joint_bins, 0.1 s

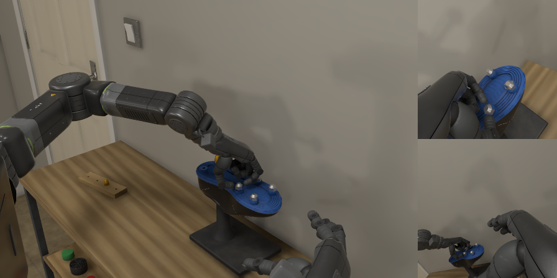R joints 38 38 -15 108 -76 53 -146, 463 -99 356, -21 95 -22, 93 27 25, 96, tips 15 -12 123, 21 106 124, 4 106 125, -13 107 122, -28 104 102. L joints 101 64 -97 109 66 -65 53, 514 297 208, 0 0 -100, -100 -3 0, 11, tips 17 -29 106, 17 -66 108, 7 -43 74, -10 -41 65, -21 -39 59. Torso joints 301. Base. Camera 246 -622 785, 20 88 -43, 97 -24 -6

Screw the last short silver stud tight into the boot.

128 128 128 128 128 128 128 255 128 128 128 128 128 128 128 128 128 128 128 128 128 128 128 128 116 128 125 124 100 170 30 128 128 128 128 128 128 128 128 128 128 128 128 128 128 128 128 128 128 128
